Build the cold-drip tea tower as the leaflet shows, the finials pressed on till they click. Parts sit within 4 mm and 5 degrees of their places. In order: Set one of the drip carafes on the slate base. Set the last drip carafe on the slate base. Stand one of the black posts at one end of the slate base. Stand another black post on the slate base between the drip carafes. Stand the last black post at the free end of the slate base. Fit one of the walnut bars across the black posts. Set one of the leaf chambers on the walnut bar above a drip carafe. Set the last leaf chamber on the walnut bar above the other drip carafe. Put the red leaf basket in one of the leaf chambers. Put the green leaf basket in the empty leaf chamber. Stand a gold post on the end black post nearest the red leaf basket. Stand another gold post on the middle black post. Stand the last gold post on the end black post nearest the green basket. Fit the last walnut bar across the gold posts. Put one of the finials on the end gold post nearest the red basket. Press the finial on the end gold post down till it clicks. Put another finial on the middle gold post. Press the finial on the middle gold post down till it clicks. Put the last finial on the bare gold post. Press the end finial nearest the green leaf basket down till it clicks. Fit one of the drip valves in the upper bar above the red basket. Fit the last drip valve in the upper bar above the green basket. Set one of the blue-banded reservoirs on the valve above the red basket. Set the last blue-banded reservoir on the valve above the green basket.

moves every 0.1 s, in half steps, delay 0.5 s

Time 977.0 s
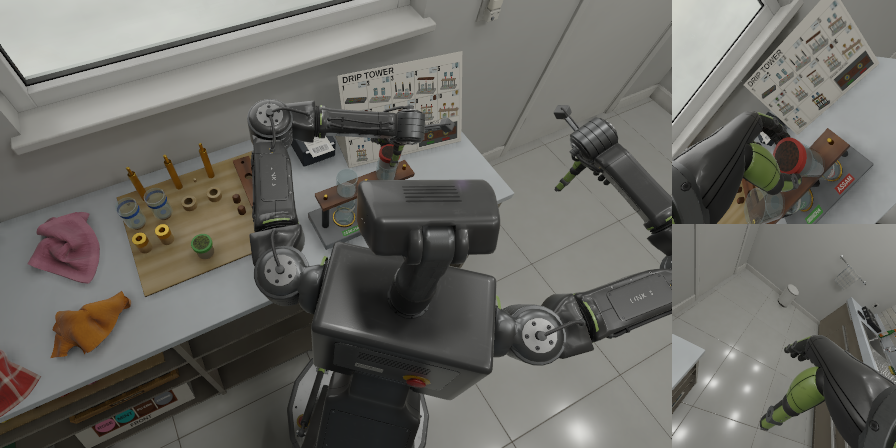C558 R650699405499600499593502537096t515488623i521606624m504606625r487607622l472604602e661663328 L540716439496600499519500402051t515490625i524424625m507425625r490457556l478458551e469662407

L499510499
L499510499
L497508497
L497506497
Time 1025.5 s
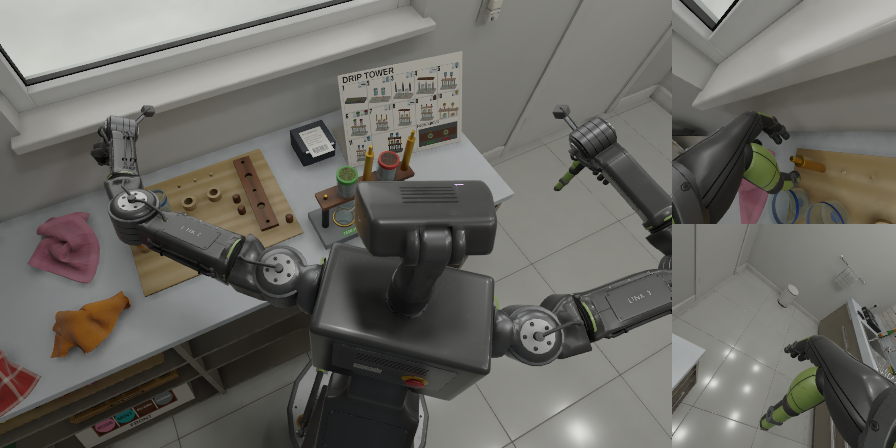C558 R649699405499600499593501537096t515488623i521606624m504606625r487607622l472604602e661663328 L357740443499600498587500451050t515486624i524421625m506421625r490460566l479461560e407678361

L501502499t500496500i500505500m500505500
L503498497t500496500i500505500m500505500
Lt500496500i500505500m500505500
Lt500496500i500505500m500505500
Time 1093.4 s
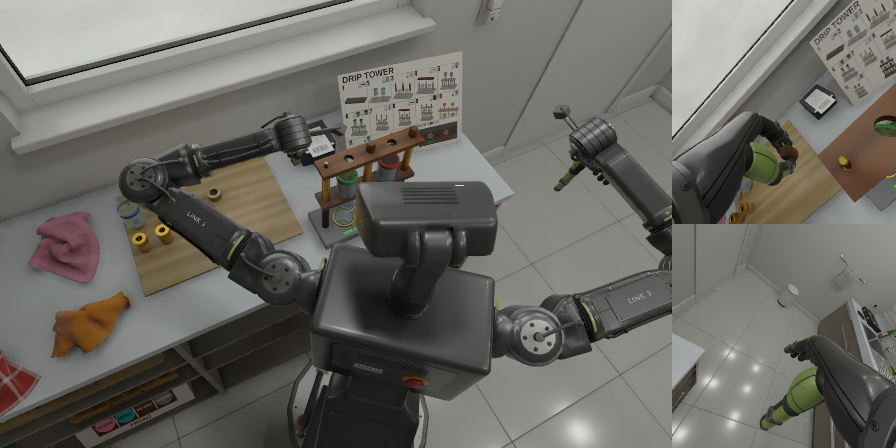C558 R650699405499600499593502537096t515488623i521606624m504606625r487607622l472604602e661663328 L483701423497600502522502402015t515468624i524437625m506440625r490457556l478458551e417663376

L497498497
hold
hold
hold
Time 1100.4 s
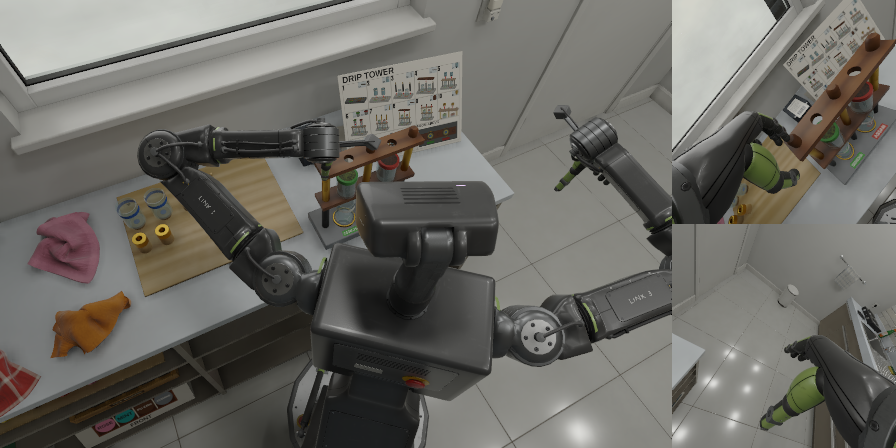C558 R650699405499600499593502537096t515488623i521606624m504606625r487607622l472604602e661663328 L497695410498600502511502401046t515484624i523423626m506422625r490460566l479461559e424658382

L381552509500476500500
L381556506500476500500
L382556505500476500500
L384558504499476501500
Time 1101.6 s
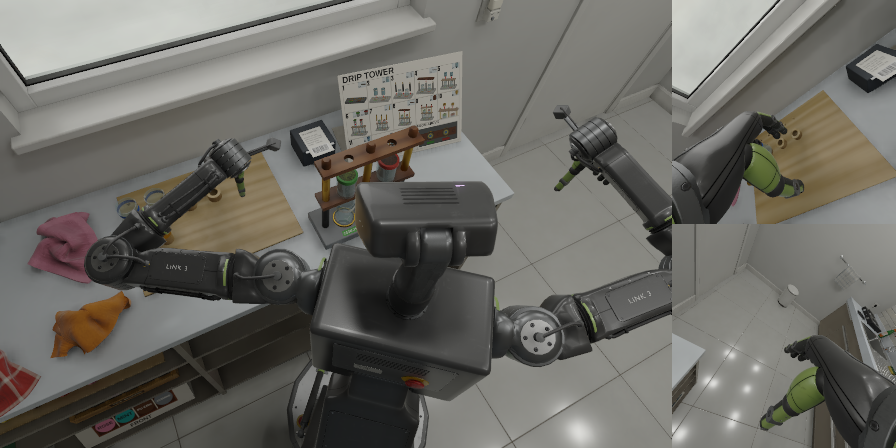C558 R649699405499600499593502537096t515488623i521606624m504606625r487607622l472604602e661663328 L438718414499600499550500413076t515499624i524408626m507408625r490460566l479461559e401684336

L393562479500474500500e504506475
L402560476501476501500e503504486
L420552478501480501500e503508492
L441542483501484501500
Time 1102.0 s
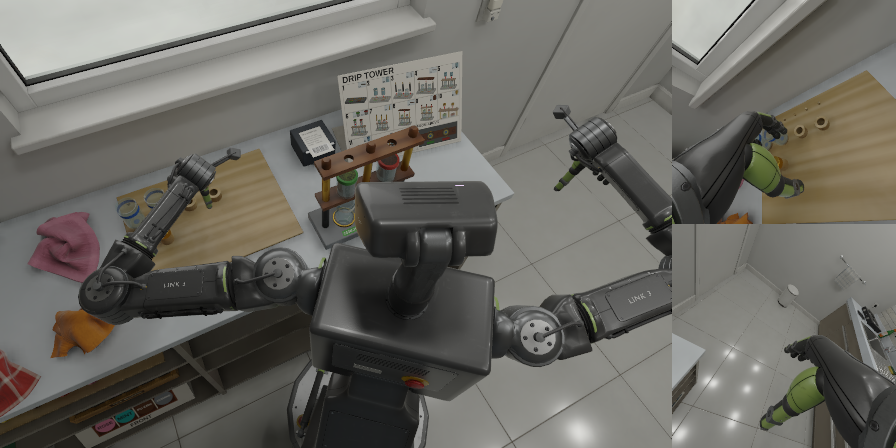C558 R649699405499600499593502537096t515488623i521606624m504606625r487607622l472604602e661663328 L413732412499600498565499424076t515499624i524408626m507408625r490460566l479461559e401687322

L469522493
L492506497
hold
hold
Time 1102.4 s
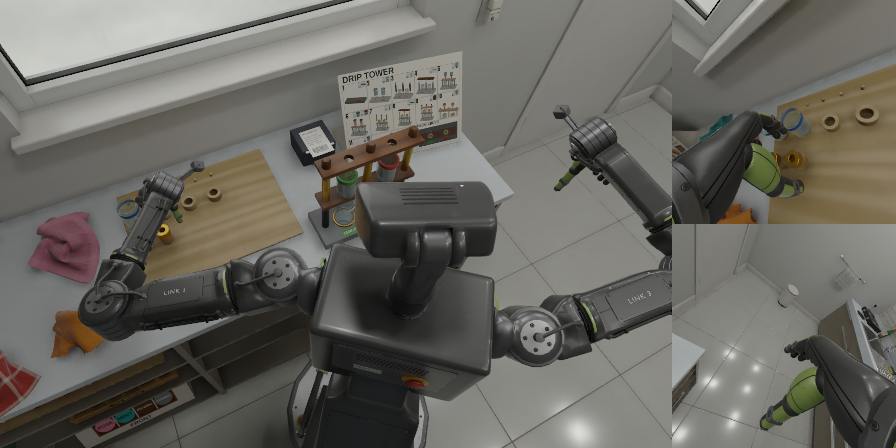C558 R649699405499600499593501537096t515488623i521606624m504606625r487607622l472604602e661663328 L390746408500600497578499438076t515499624i524408626m507408625r490460566l479461559e402689317

hold
hold
L503496500
hold
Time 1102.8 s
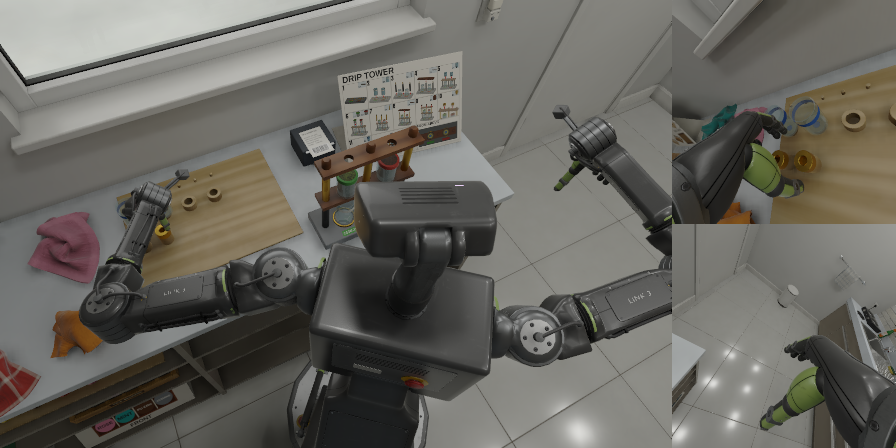C558 R649699405499600499593501537096t515488623i521606624m504606625r487607622l472604602e661663328 L382752406499600498582499443076t515499624i524408626m507408625r490460566l479461559e403690316

L503496500
hold
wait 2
L501520499t500494500i500504500m500505500
L502542496503498500500
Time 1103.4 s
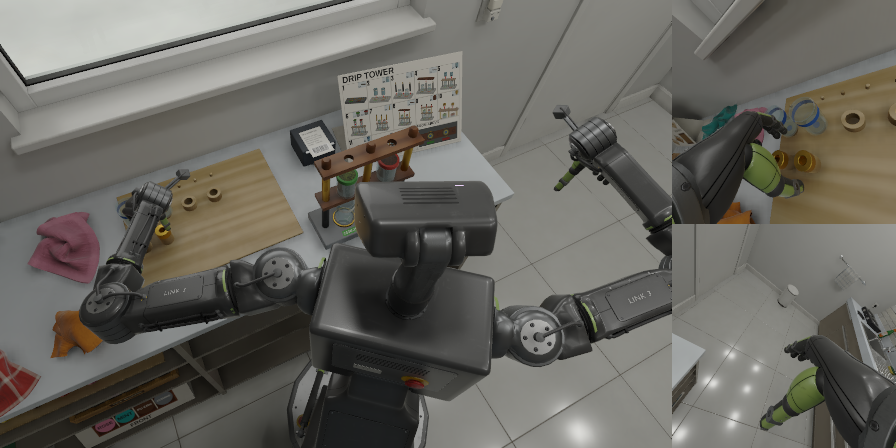C558 R649699405499600499593501537096t515488623i521606624m504606625r487607622l472604602e661663328 L382752406499600498582499443076t515499624i524408626m507408625r490460566l479461559e403690316

L502554496t500494500i500504500m500505500
L500554497t500494500i500504500m500505500
L501544499t500495500i500504500m500505500
L500530497t500495500i500504500m500505500
L501518499t500496500i500504500m500505500e500506506
L501508499t500496500i500504500m500505500e501510501
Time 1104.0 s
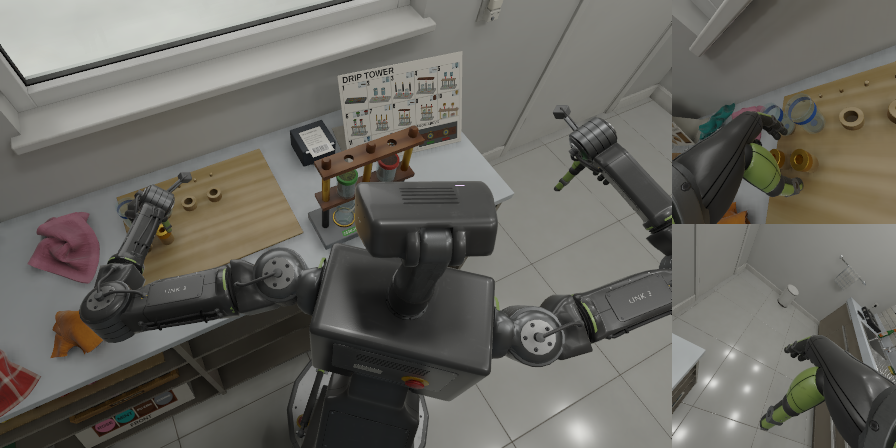C558 R649699405499600499593501537096t515488623i521606624m504606625r487607622l472604602e661663328 L382756406499600498583500444069t515495624i523411626m507411625r490460566l479461559e402690317

Lt500496500i500505500m500505500e500502500
Lt500496500i500505500m500505500
Lt500496500i500505500m500505500
Lt500496500i500505500m500505500
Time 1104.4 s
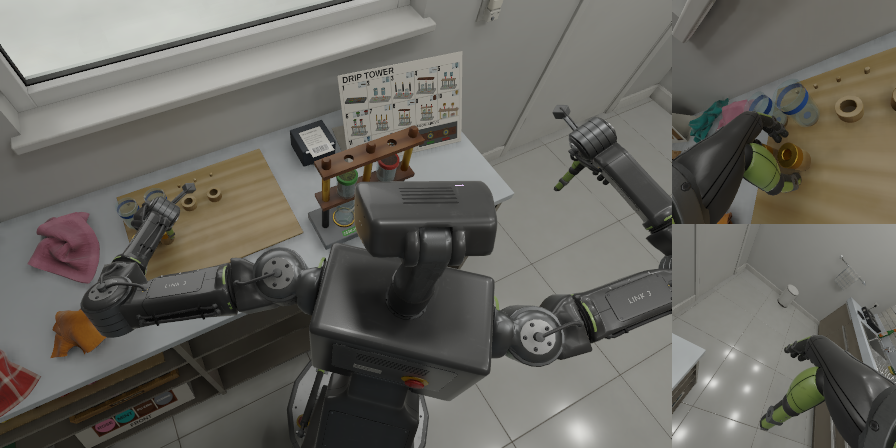C558 R649699405499600499593501537096t515488623i521606624m504606625r487607622l472604602e661663328 L382767406499600499583500444057t515488624i523416626m506418625r490460566l479461559e402691320

L501498499t500501500i500505500m500505500
Li500506500m500505500
Lt500503500i500506500m500505500
Li500506500m500499500
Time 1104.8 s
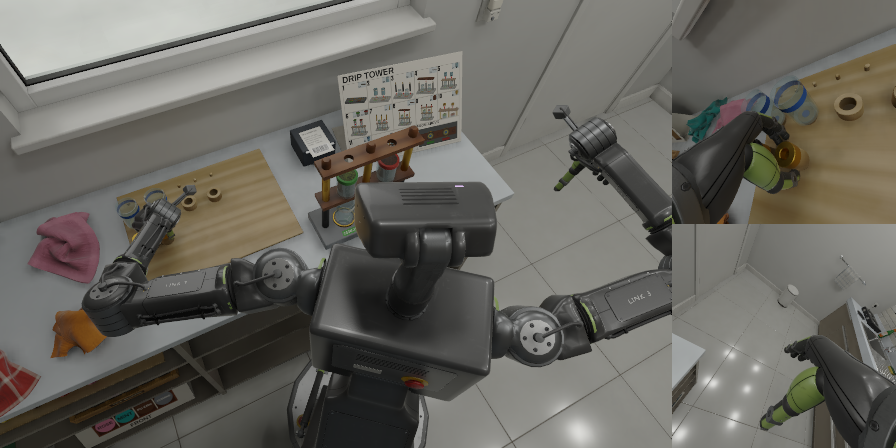C558 R649699405499600499593501537096t515488623i521606624m504606625r487607622l472604602e661663328 L382768406499600499583500444047t515484624i523421626m506423625r490460566l479461559e402691320

Li500506500m500498500
Lt500498500i500501499m500502499
Lt500493500i500503499m500505499l500500499
Lt501487498i499506498m500508498r500500497l500500498
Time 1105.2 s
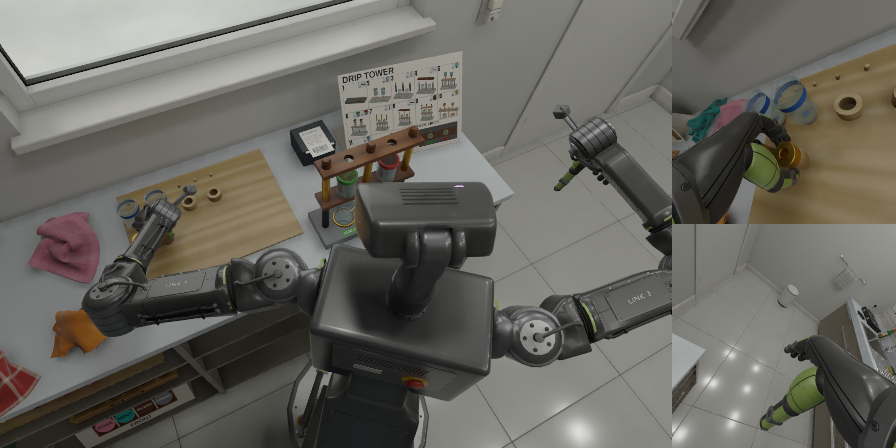C558 R649699405499600499593501537096t515488623i521606624m504606625r487607622l472604602e661663328 L382768406499600499583500444040t515483624i523427626m506429625r490460566l479461559e402691320

Lt501483497i499509498m500509497l501500497
hold
Lt501485497i499510498m499510497r500500497l501499497
hold
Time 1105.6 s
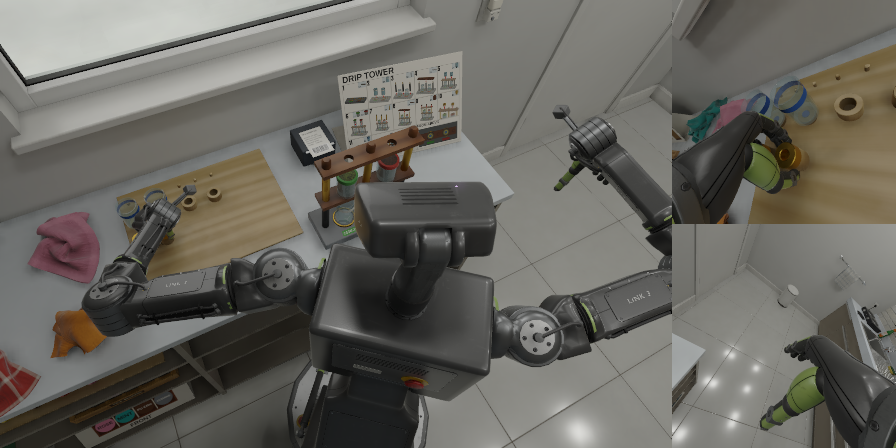C558 R649699405499600499593501537096t515488623i521606624m504606625r487607622l472604602e661663328 L382768406499600499583500444038t515483624i524431626m506430625r490460566l479461559e402691320

L503494497t501485497r500500497l500500498
L503482497r499500497l500500498
L504466499
L508440500m500508498r500499497l500499498
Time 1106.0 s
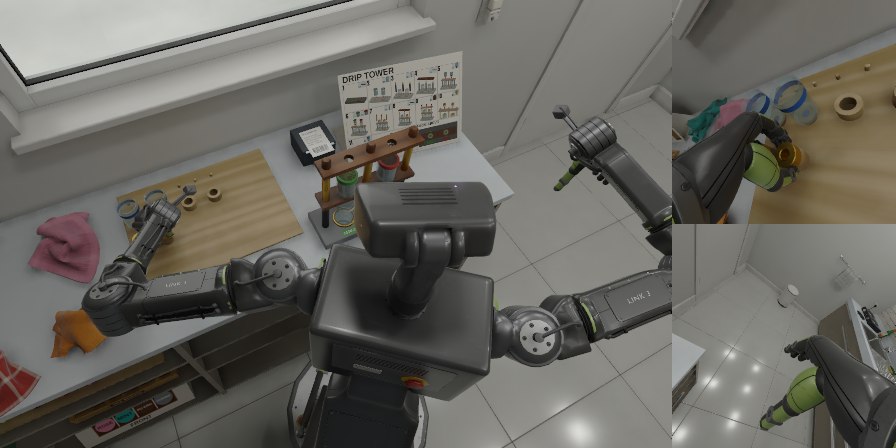C558 R649699405499600499593501537096t515488623i521606624m504606625r487607622l472604602e661663328 L382768406499600499583500444032t515479624i524432625m507432625r491460563l479461557e402691320

L517418501500502500500e504500480
L537406504500506500500e504502483
L559406511500510500500r499499499l500499499
L581416515499512501500
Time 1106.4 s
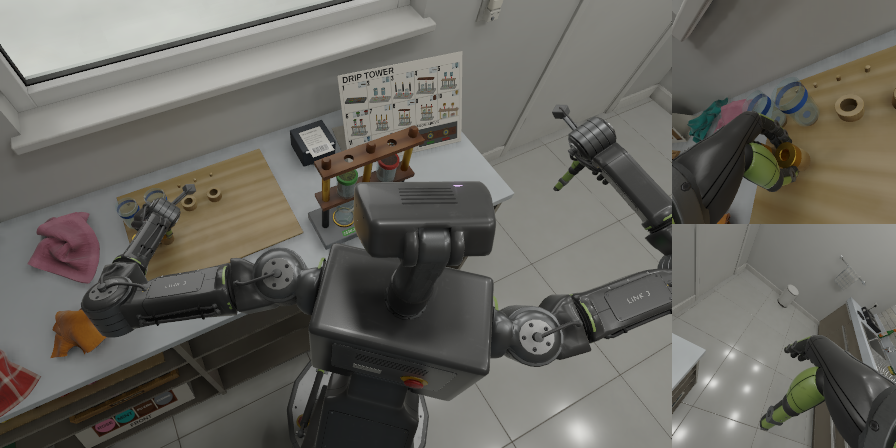C558 R649699405499600499593501537096t515488623i521606624m504606625r487607622l472604602e661663328 L382766406499600499583500444031t515479624i524433626m506433625r490460559l479460554e402691320

L600424520500516500500
L608430523500518500500r500498499l500499499e494494535
L611432523499518499500e492492548
L611432523499518499500e493490561
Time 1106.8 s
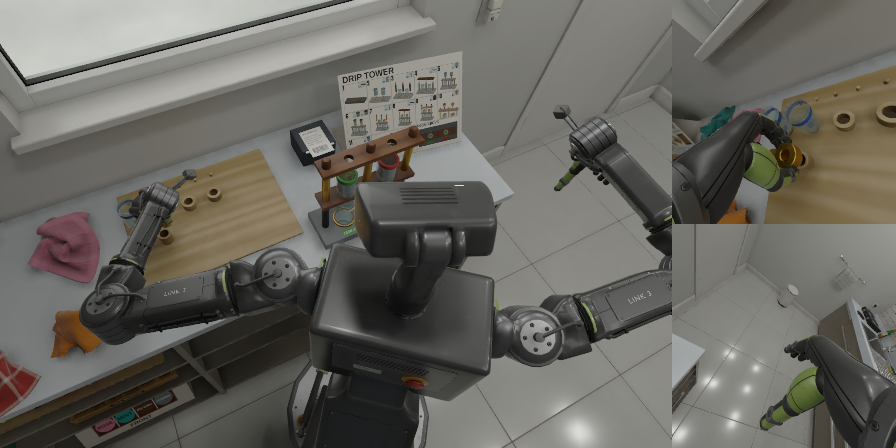C558 R649699405499600499593501537096t515488623i521606624m504606625r487607622l472604602e661663328 L388749407499600500581500442031t515479624i524433626m506433625r491459557l479460552e403690316

L612432522500518500500
L611430523500516500500
L611434520499516499500
L612432522500518500500
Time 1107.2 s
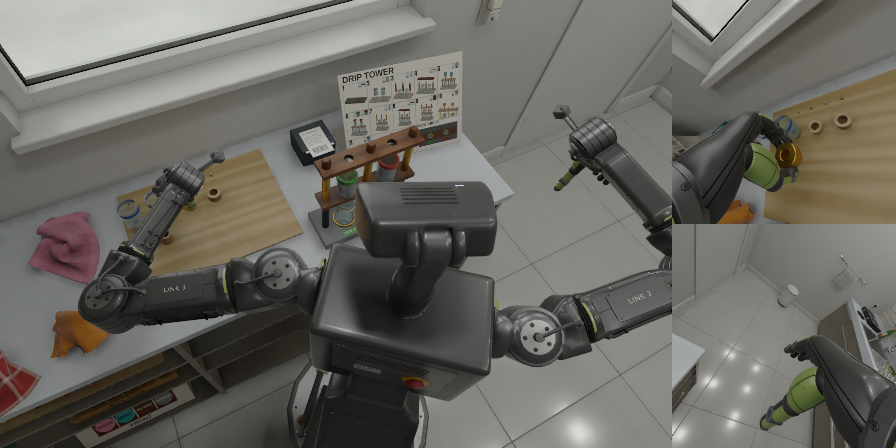C558 R649699405499600499593501537096t515488623i521606624m504606625r487607622l472604602e661663328 L409733411498600500574501433031t515479624i524433626m506433625r490458556l478458551e402689320

L610432521500518500500
L610430521500518500500
L610430521500518500500
L610432521499518499500
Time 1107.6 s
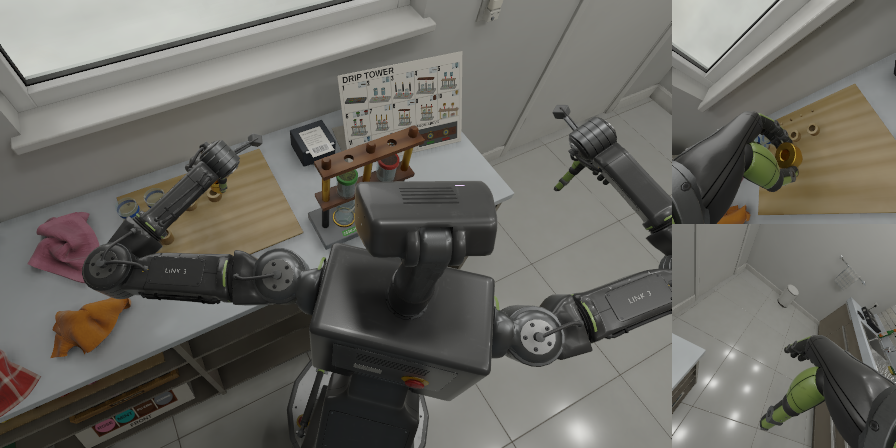C558 R649699405499600499593501537096t515488623i521606624m504606625r487607622l472604602e661663328 L432719416498600500565501424031t515479624i524433626m506433625r490457556l478458551e401685335

L611432520499518499500e559434590
L610432519501516499500
L608434520501516499500
L611444520500518500500e580432563
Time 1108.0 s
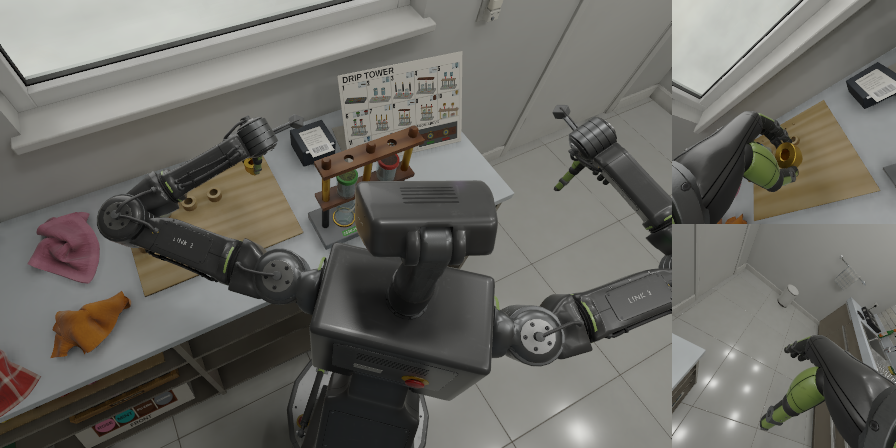C558 R649699405499600499593501537096t515488623i521606624m504606625r487607622l472604602e661663328 L455705421497600500554502416031t515479624i524433626m506433625r490457556l478458551e405675357

L614454520500518500500e583430552
L618466522501520499500e587448550
L622482523501520499500e593464551
L622492523501520499500
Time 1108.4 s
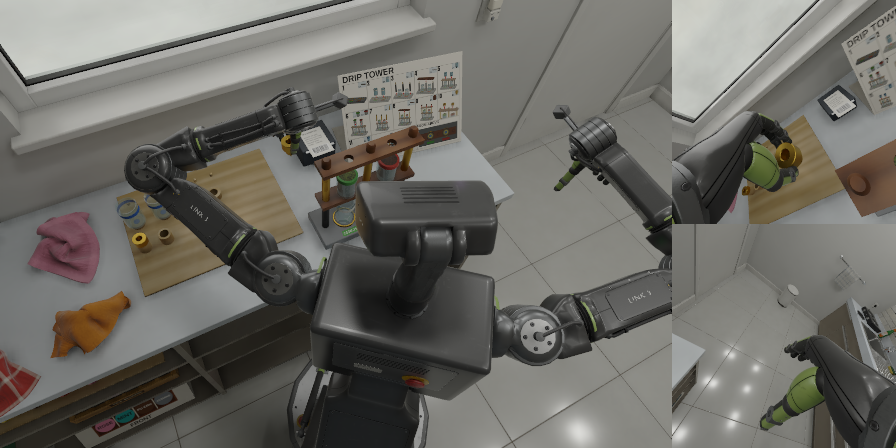C558 R650699405499600499593501537096t515488623i521606624m504606625r487607622l472604602e661663328 L479691426497600501544502410031t515479624i524433626m506433625r490457556l478458551e418662376

L621498525501520499500
L614508523501520499500
L603518520501518499500
L581526515501514499500
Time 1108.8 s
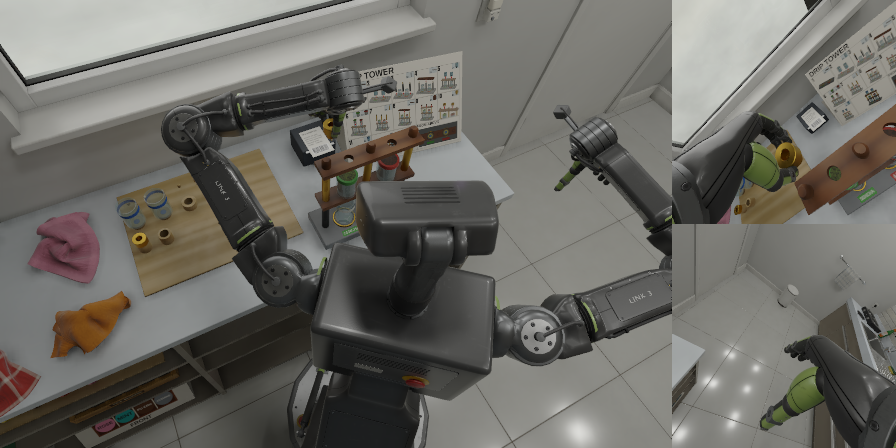C558 R650699405499600499593501537096t515488623i521606624m504606625r487607622l472604602e661663328 L504683431497600501531502405031t515479624i524433626m506433625r490457556l478458551e436648389

L556528511501508499500e546508515
L525518507501504499500
L503504500
hold
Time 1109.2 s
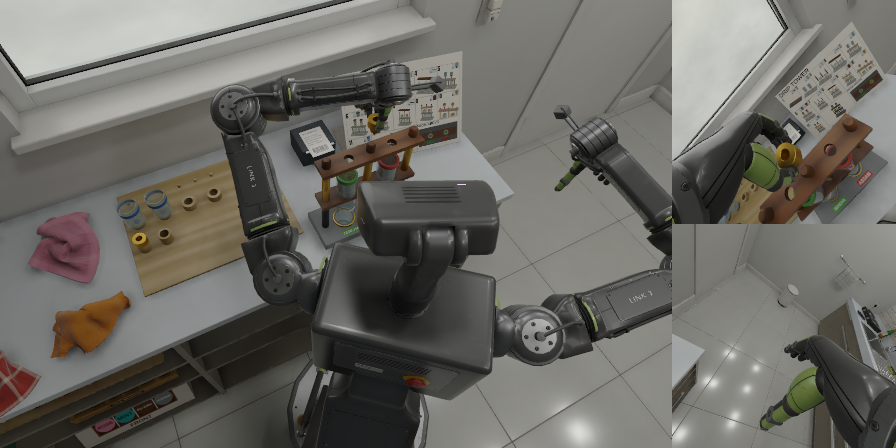C558 R650699405499600499593502537096t515488623i521606624m504606625r487607622l472604602e661663328 L530684436497600501517502401031t515479624i524433626m506433625r490457556l478458551e457645398

hold
hold
hold
hold
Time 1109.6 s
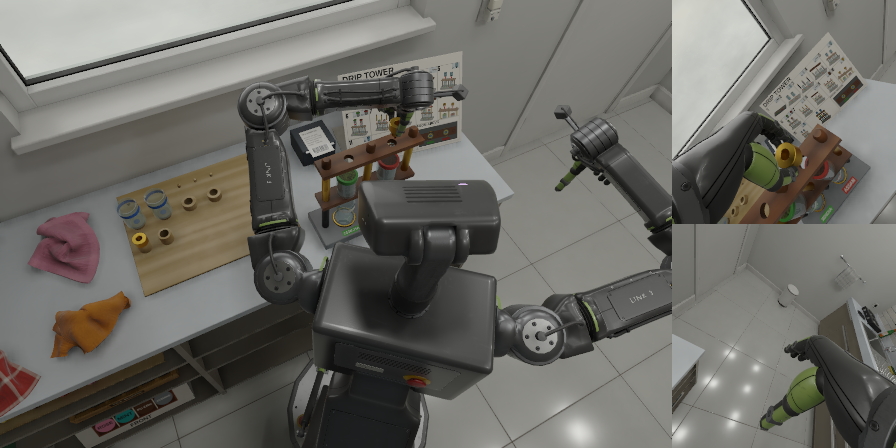C558 R650699405499600499593502537096t515488623i521606624m504606625r487607622l472604602e661663328 L541689438497600502511502401031t515479624i524433626m506433625r490457556l478458551e468646401

L493498498
hold
hold
hold
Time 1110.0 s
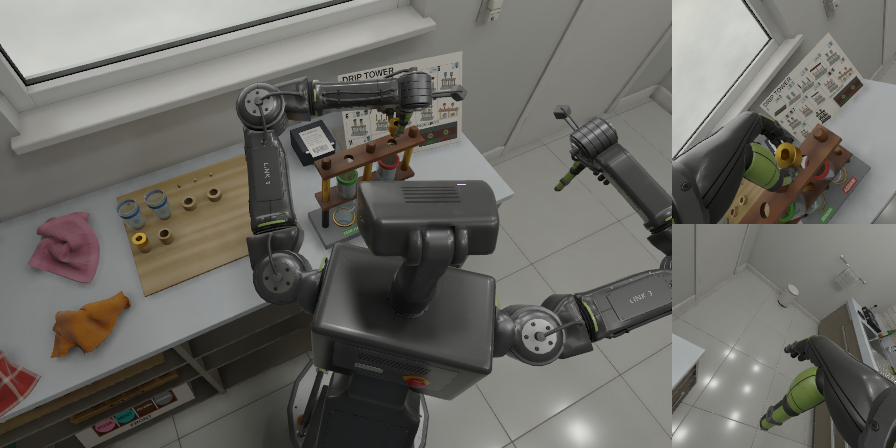C558 R650699405499600499593502537096t515488623i521606624m504606625r487607622l472604602e661663328 L541689438497600502511502401031t515479624i524433626m506433625r490457556l478458551e468646402

Li498510497m501508497
L497506500499500499500
L496520501497500497500
L494528503496500498500
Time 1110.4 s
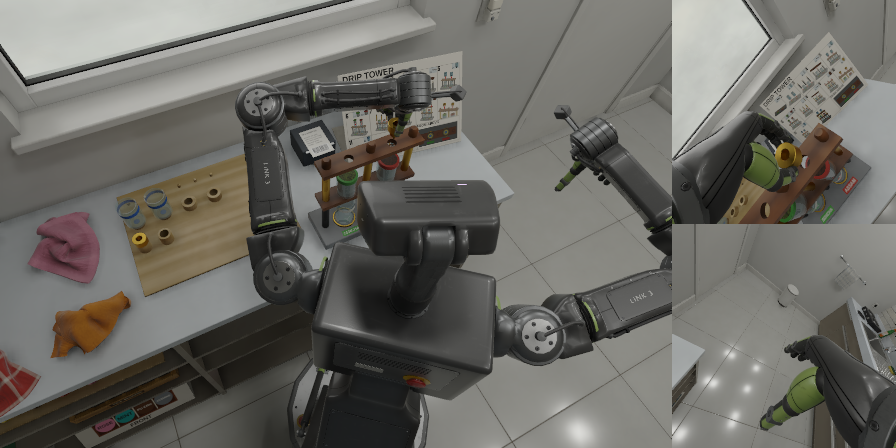C558 R650699405499600499593502537096t515488623i521606624m504606625r487607622l472604602e661663328 L540689438497600502511502401031t515479624i524433626m506433625r490457556l478458551e467646401

L496528501
L496518498499500499500
L497508497
hold
L497496497
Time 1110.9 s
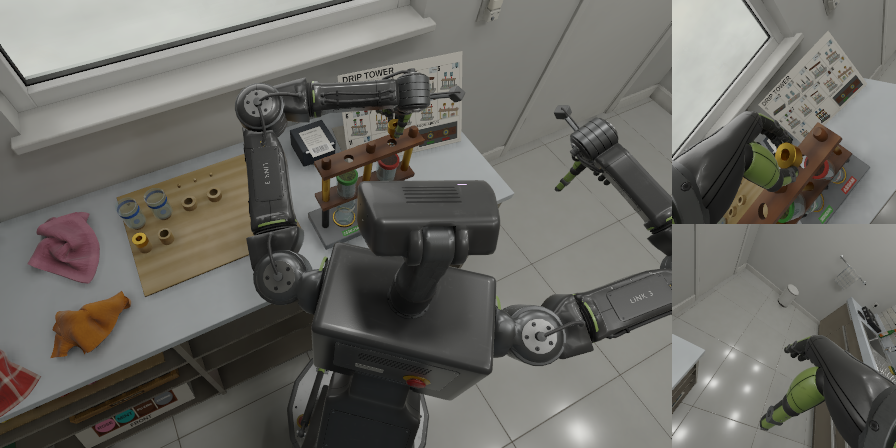C558 R650699405499600499593502537096t515488623i521606624m504606625r487607622l472604602e661663328 L540692438498600501511501401031t515479624i523433625m507433625r490457556l478458551e466649402

hold
hold
hold
L497498500
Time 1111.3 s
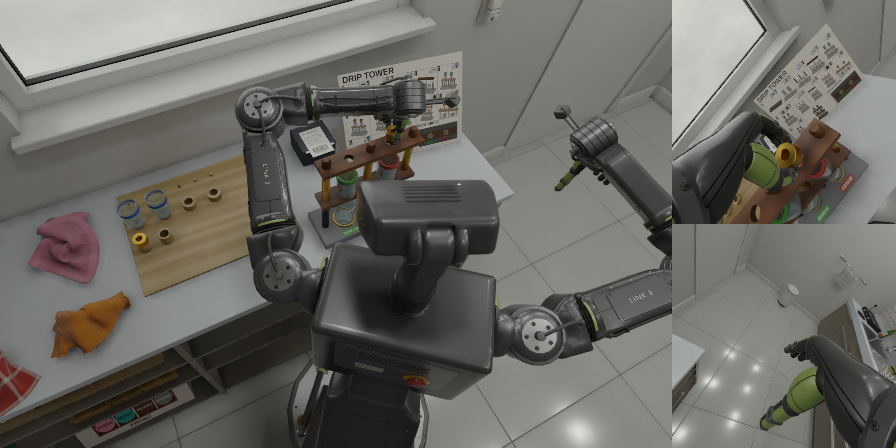C558 R650699405499600499593502537096t515488623i521606624m504606625r487607622l472604602e661663328 L540696439499600499511499401031t515479624i523433625m507433625r490457556l478458551e466650403

hold
L496502498
L496504498
L496506498
L499506499
L499508499
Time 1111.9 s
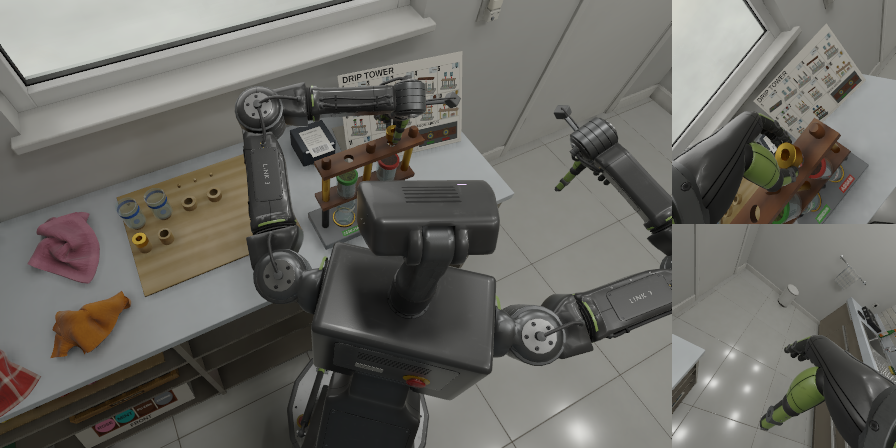C558 R650699405499600499593502537096t515488623i521606624m504606625r487607622l472604602e661663328 L540696439499600499511500401031t515479624i523433625m507433625r490457556l478458551e466650403

L497508500
L496508498
L496508498
L497510497
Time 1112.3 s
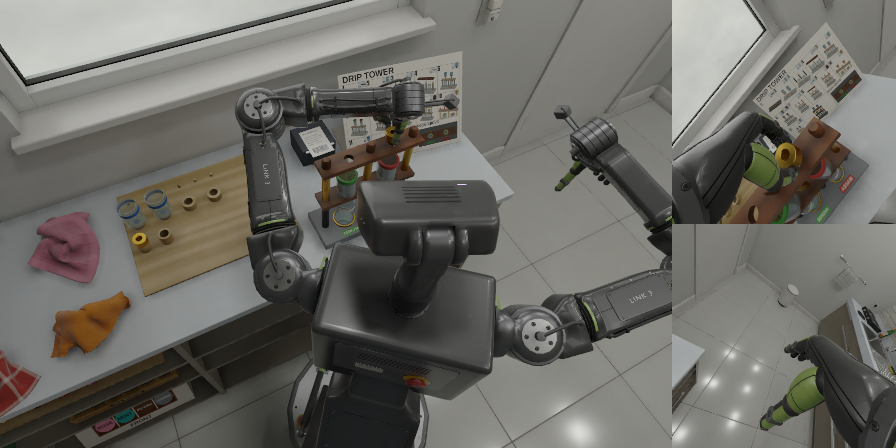C558 R650699405499600499593502537096t515488623i521606624m504606625r487607622l472604602e661663328 L540698439499600499511500401031t515479624i523433625m507433625r490457556l478458551e466651403

L499508499
L499506499
L497504500
L496502498
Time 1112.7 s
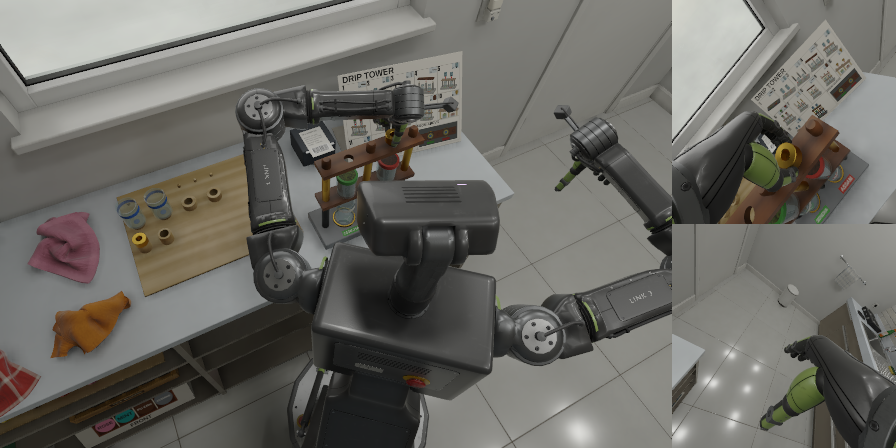C558 R650699405499600499593502537096t515488623i521606624m504606625r487607622l472604602e661663328 L540700439499600499511499401031t515479624i523433625m507433625r490457556l478458551e466652404

hold
L497502497
hold
Lt501487497i499506498m500505498
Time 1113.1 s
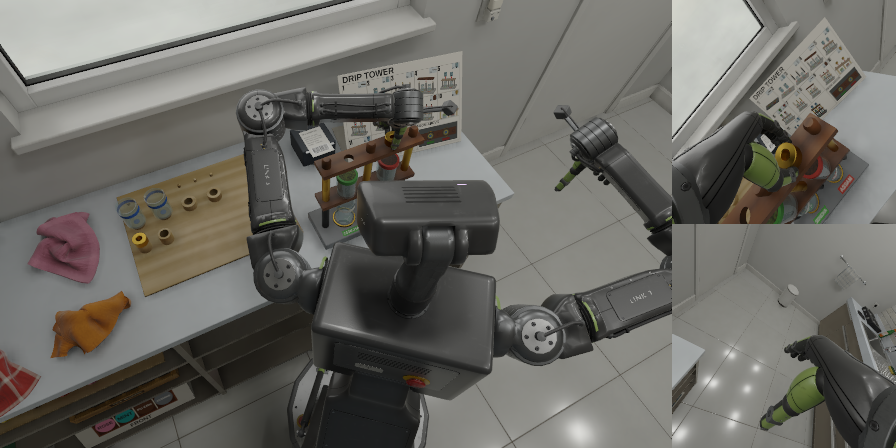C558 R650699405499600499593502537096t515488623i521606624m504606625r487607622l472604602e661663328 L540702439499600500511500401031t515479624i523433625m507434625r490457556l478458551e466653404

Lt500496500i500502500m500502500
L497500497t500501500i500499500m500499500
L497498497t500503500i500497500m500497500
L497494497t500504500i500494500m500495500
L499484499t500516500i500479500m500479500r500502504l500502503
L496472498t500518500i500475500m500476500r500501503l500501503
L486452497t500513500i500482500r500502507l501502506e493476490
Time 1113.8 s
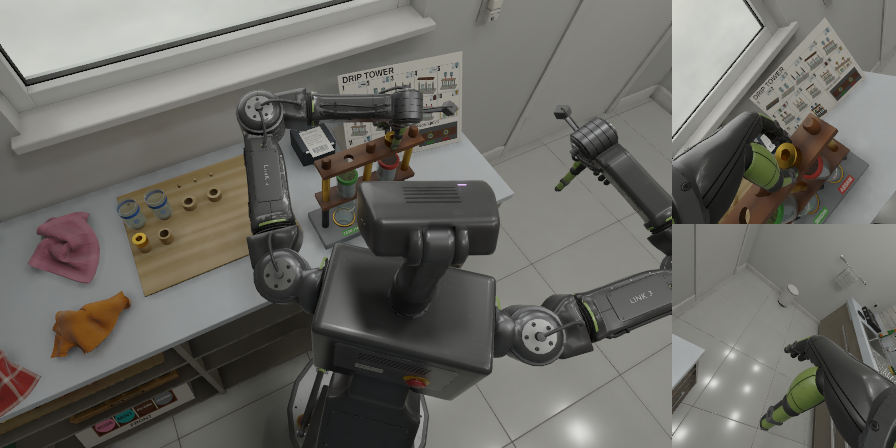C558 R650699405499600499593502537096t515488623i521606624m504606625r487607622l472604602e661663328 L540702439499600500511500401032t515481624i524433625m507434625r490457556l478458551e466654404

L472438493500496500500m500492500r500500504l501501503e482468484
L447442486500490500500r500500504l501502504
L420460478500486500500r500500502l501501503
L394484473500480500500t500499500r500500502
